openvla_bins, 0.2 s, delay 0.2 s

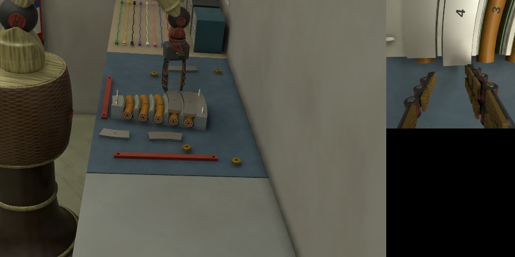R -79 -170 1945, -10 85 52, -95 7 -29, 51. Base. Camera 935, 10 -85 -51

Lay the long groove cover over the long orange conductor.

128 127 129 127 128 129 97 128 128 128
